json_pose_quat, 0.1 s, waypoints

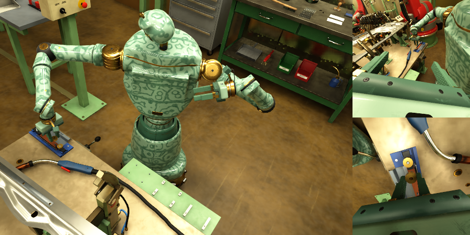R 391 -483 765, 1 -1 -100, 84 -54 1, 27. L 363 166 1129, 10 -95 -29, -91 3 -41, 110. Base. Camera 1219 67 1824, -71 3 -70, -7 99 11
{"right": {"position": [0.391, -0.483, 0.765], "rotation": [0.006, 0.877, 0.481, 0.001], "gripper": 0.027}, "left": {"position": [0.363, 0.166, 1.129], "rotation": [0.293, 0.465, -0.655, 0.518], "gripper": 0.110}, "base": [0.000, 0.000, 0.000]}

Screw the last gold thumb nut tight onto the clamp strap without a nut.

{"right": {"gripper": 0.000}, "left": {"rotation": [0.290, 0.466, -0.655, 0.519]}, "base": [-0.016, -0.025, 0.006]}
